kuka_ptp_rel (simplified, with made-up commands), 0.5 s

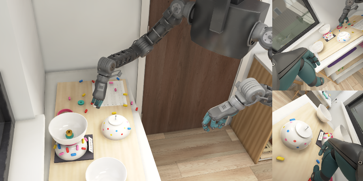R joints 16 30 -7 91 33 -72 -35, 577 -376 120, 3 -33 -94, 81 56 -16, 21, tips 17 22 107, 17 72 108, 6 44 74, -10 40 66. L joints 32 51 -22 115 67 -79 -2, 518 242 313, 0 0 -100, -77 64 0, 40, tips 15 -19 125, 23 -74 125, 6 -74 125, -10 -40 66. Torso joints 458. Base. Camera 1408 492 1183, -62 -46 -63, -62 78 4

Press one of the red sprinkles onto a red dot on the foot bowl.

R: PTP_REL {A1 6.19, A2 0.00, A3 10.18, A4 -29.71, A5 19.86, A6 10.47, A7 -15.81}
R: GRIP(21.4)
L: GRIP(39.8)
